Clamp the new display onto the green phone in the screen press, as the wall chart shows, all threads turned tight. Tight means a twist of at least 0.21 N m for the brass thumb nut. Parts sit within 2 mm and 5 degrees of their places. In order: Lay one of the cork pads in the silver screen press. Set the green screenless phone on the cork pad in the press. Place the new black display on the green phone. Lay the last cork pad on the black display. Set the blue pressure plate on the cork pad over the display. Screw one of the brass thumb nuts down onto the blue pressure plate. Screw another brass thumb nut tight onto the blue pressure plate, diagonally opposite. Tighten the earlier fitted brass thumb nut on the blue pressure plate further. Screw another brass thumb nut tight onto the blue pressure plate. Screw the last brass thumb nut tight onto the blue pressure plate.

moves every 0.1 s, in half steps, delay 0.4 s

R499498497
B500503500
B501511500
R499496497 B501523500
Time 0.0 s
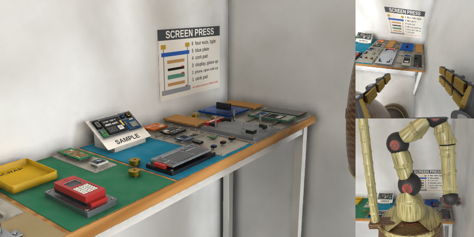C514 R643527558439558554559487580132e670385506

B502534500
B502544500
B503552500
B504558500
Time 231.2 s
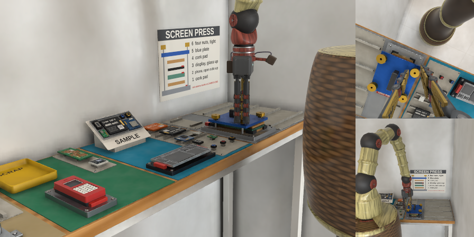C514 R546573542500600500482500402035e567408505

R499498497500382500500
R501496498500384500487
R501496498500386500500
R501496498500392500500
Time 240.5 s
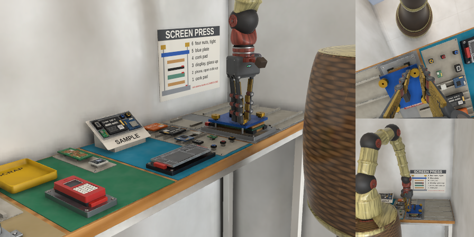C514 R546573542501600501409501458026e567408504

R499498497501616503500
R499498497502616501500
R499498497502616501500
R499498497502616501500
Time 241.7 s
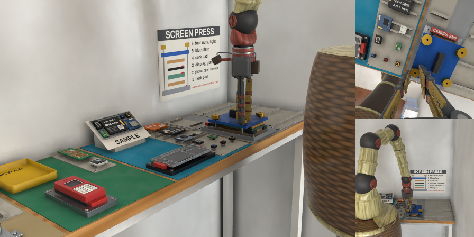C514 R545573542500600501544499590026e567409504

hold
hold
hold
hold
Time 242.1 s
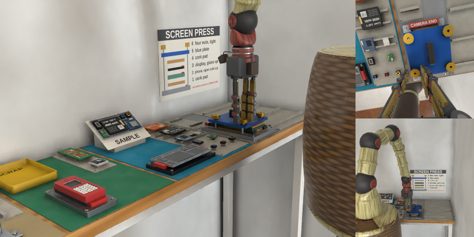C514 R545574542500600500577499564036e567409504

R500498500500454500500
R501496498498408499500
R501496498498384499500
R502496497500382500500
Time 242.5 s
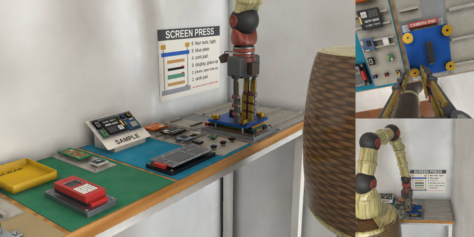C514 R546573542500600501577499564035e567409503

R502498497500382500500
R501496498500382500500
R499496497500382500500
R501496498500382500500
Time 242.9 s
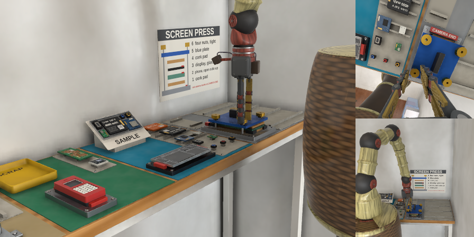C514 R545573542500600500526500597035e567409504

R501498498501382498500
R501498498501382498500
R499498497498380499500
R501496498498382499500
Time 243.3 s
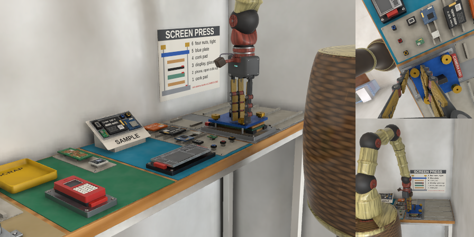C514 R545573542500600501446499584035e567409504

R501496498500382500500
R502496497500382500500
R502496497500382500500
R501498498499382497500
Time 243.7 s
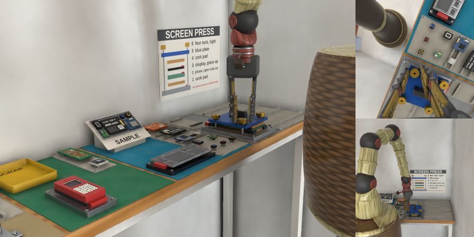C514 R545573542500600501401500516035e567409504

R501498498501382498500
R499498497500382500500
R501496498500382500500
R501496498500382500500
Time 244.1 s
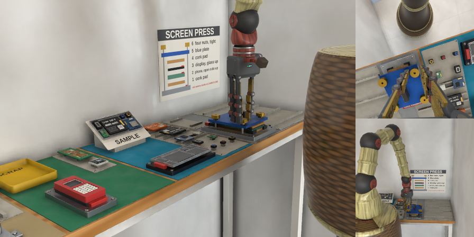C514 R546573542500600501421500438035e567408504

R501496498500382500500
R499496497501382498500
R498496499501380498500
R499496497500380500500
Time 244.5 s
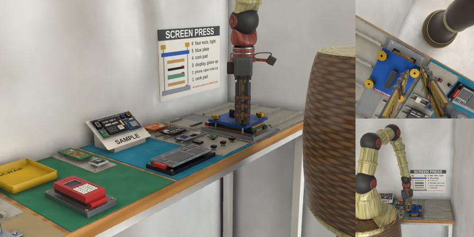C514 R546574542500600501493501400035e567409504

R501496498498382499500
R501496498498384499487
R501498498500386500500
R502498497500392500500
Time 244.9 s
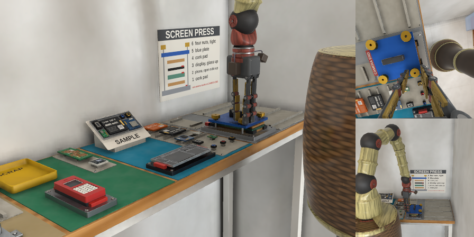C514 R545573542500600501569501428035e566408504

R502498497500418500500
R499496497500454500500
R500496496500518500500
R500496496502576501500
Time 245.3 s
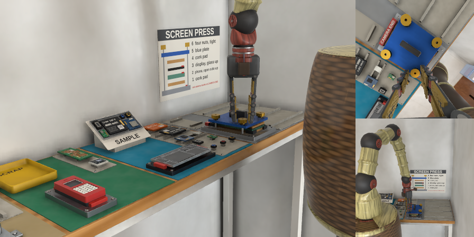C514 R545574542500600500600500500033e566408505

R500496496502610501494
R500496496500618500500
R499496497500616500500
R499496497500616500500
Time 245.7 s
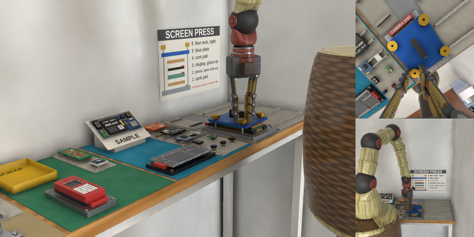C514 R545573542500600500599500515026e566408505

R499496497502616501500
R500496496501618503500
R499496497501616503500
R499496497501616503500
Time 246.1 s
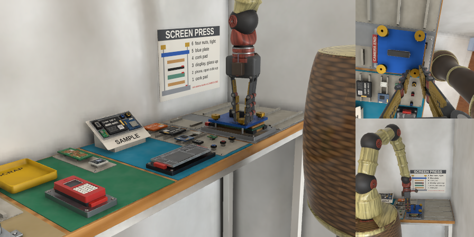C514 R545574542501600501579500439026e566408505

R499496497502616501500
R499496497502618501500
R499498497502616501500
R499498497502616501500
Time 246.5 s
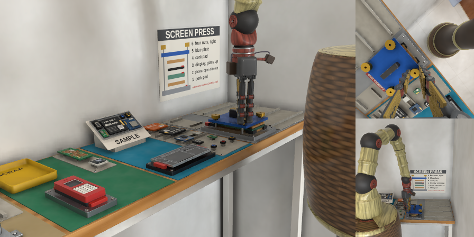C514 R546574542500600501509501400026e566408504

R499498497502616501500
R499498497502618501500
R499498497502618501500
R499498497502616501500
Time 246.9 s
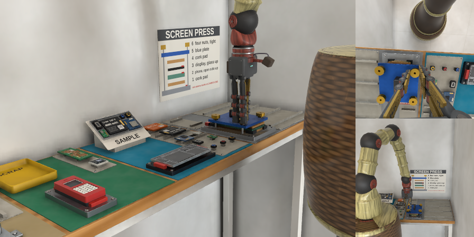C514 R546574542501600501434501425026e566409504

R499498497502616501500
R499498497502616501500
R499498497501616503500
R499498497503616502500
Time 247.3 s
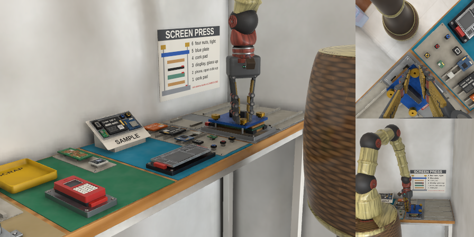C514 R546574542501600501400501498026e567409504

R499498497503618502500
R499498497502616501500
R499498497501616503500
R501498498502616501500
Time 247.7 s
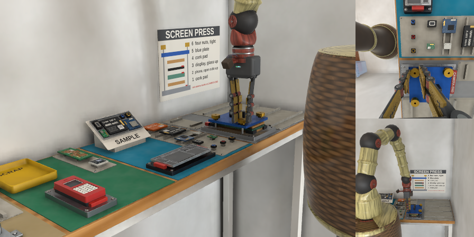C514 R546574542501600500430500571026e567409504

R501498498502616501500
R501498498502612501510
R499498497502594501509
R499498497502570501500
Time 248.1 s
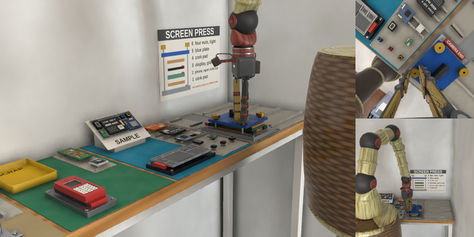C514 R545574542500600500504500600026e567409504

R499498497502540501500
hold
R502496497
hold
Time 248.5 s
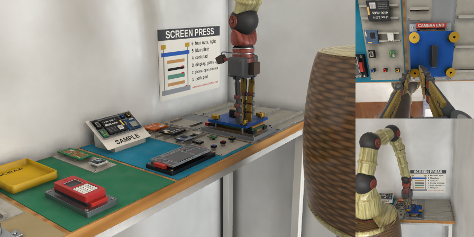C514 R545574542500600500569500572026e567409503

hold
R501496498
hold
hold
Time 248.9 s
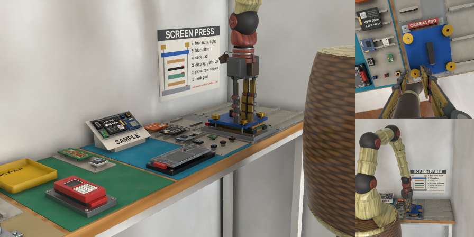C514 R545574542500600501577500564035e567409503

R501496498500456500500
R501496498499412497500
R501496498499390497500
R499498497500388500500
R502498497500388500500
R502498497500390500500
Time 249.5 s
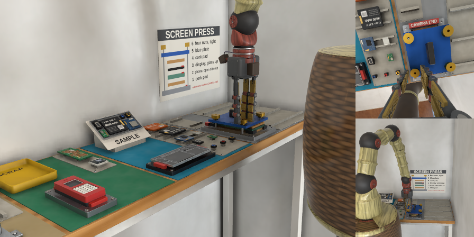C514 R545574542500600501570499571035e567409503

R502496497498390499500
R501496498498388499500
R501496498500388500500
R501496498500388500500
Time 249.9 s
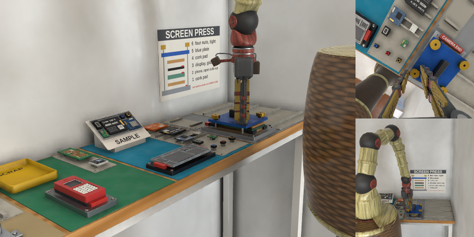C514 R545574542500600501500499600035e567409503

R501496498500388500500
R501498498500388500500
R501498498501388498500
R501496498501390498500
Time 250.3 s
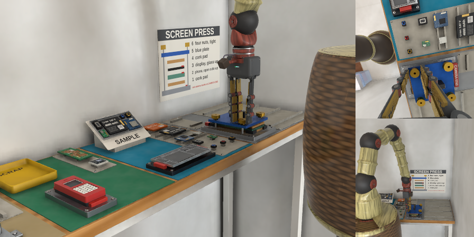C514 R545574542500600501429500571035e567409504

R499496497498390499500
R501498498498388499500
R501498498500388500500
R501496498500388500500
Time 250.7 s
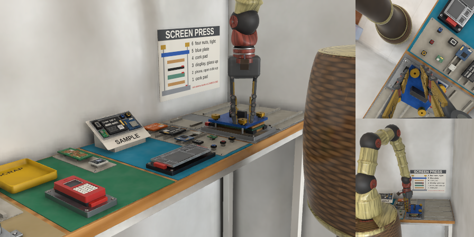C514 R546574542500600501400500500035e567409504

R501496498500388500500
R499496497501388498500
R500496496501388498500
R499496497500388500500
